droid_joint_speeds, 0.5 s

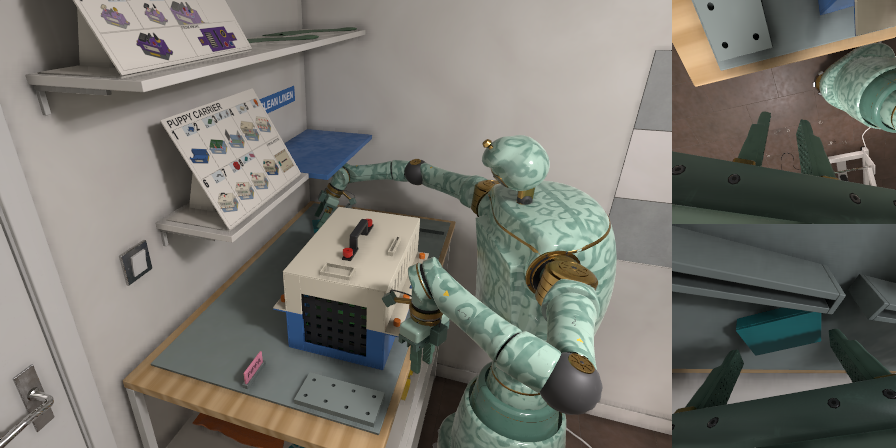R joints 103 61 -108 44 -80 63 -45, 621 -604 925, 48 5 -88, -9 100 1, 96. L joints 107 69 -83 126 143 -124 52, 398 302 1019, 0 2 -100, -76 -65 -1, 30. Torso joints 277. Base. Camera 597 1039 1728, -2 -89 -45, -100 3 -1

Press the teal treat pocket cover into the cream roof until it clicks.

[-0.08, -0.02, 0.02, -0.04, 0.04, -0.05, -0.03, 0.13, 0.00, 0.00, 0.00, 0.00, 0.00, 0.00, 0.00, 0.72, 0.000, 0.000, 0.000, 0.000]
